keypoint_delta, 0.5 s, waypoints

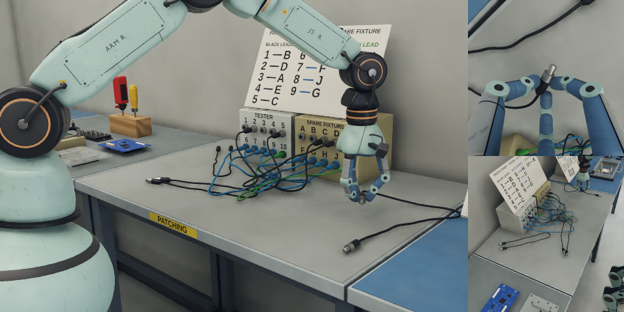R 244 352 969, 1 100 1, -95 1 32, 15, tips 0 -17 147, 11 8 145, -14 8 146. Base. Camera 415, -1 26 97, 100 4 0

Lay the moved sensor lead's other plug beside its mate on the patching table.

R415517439487500502518501497t500510495i499495499m505491497 B500500500
